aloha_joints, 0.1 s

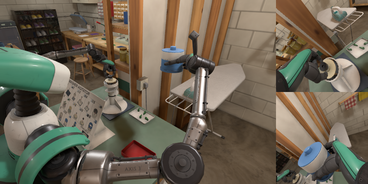R joints 104 53 -68 81 113 -49 56, 624 -152 483, 7 93 -37, 100 -9 -2, 91, tips 15 -11 123, 21 96 126, 4 95 126, -13 93 122, -28 94 107. L joints 133 62 -118 92 90 -61 27, 587 327 271, -1 1 -100, -100 6 1, 23, tips 14 -20 124, 14 -74 125, 7 -43 69, -9 -40 60, -22 -41 54. Torso joints 254. Base. Camera -12 -541 738, 61 61 -50, 71 -71 0
[2.319, 1.083, -2.065, 1.611, 1.573, -1.061, 0.466, 0.24, 0.014, -0.020, 0.124, 0.014, -0.074, 0.125, 0.007, -0.043, 0.069, -0.009, -0.040, 0.060, -0.022, -0.041, 0.054, 1.814, 0.933, -1.191, 1.408, 1.975, -0.856, 0.980, 0.95, 0.015, -0.011, 0.123, 0.021, 0.096, 0.126, 0.004, 0.095, 0.126, -0.013, 0.093, 0.122, -0.028, 0.094, 0.107, 0.254, 0.000, 0.000, 0.000]

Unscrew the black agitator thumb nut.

[2.197, 1.089, -1.940, 1.452, 1.894, -1.058, -0.181, 0.24, 0.015, -0.020, 0.124, 0.015, -0.073, 0.125, 0.006, -0.043, 0.073, -0.009, -0.040, 0.063, -0.021, -0.039, 0.058, 1.814, 0.933, -1.190, 1.407, 1.976, -0.856, 0.980, 0.79, 0.016, 0.024, 0.127, 0.020, 0.076, 0.127, 0.004, 0.083, 0.126, -0.012, 0.089, 0.123, -0.028, 0.095, 0.107, 0.254, 0.000, 0.000, 0.000]
